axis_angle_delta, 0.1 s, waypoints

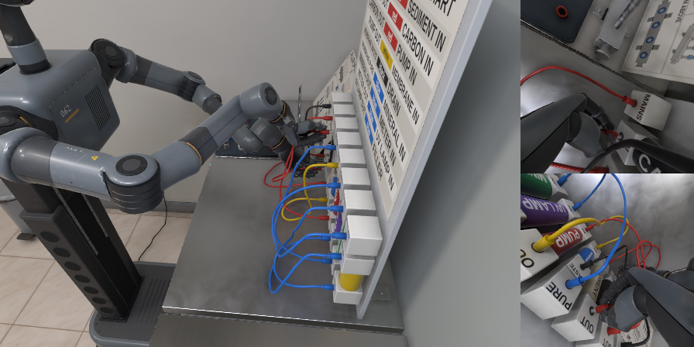R 739 92 272, 89 43 -15, -18 3 -98, 3, tips 15 37 123, 24 59 126, 6 55 125, -13 48 120. L 740 167 76, 91 -33 -26, 14 -36 92, 3, tips 16 -38 123, 25 -60 126, 6 -55 125, -13 -50 121. Base. Camera 661 -669 791, -10 74 -67, 99 10 -3

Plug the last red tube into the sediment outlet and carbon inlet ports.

right position: 0.3 -0.1 0.1; rotation: 0.17 -0.63 0.76 1.0; gripper: 0.0; thumb: 0.5 2.2 -0.8; index: -0.1 -1.6 -0.6; middle: 0.0 -0.5 -0.3; ring: 0.0 0.0 -0.1
left position: 0.3 0.0 0.1; rotation: 0.10 0.03 -0.99 0.8; gripper: 0.0; thumb: 0.3 -2.0 -0.8; index: -0.1 1.6 -0.6; middle: 0.0 0.6 -0.3; ring: 0.0 0.0 0.0
base: 0.0 0.0 0.0
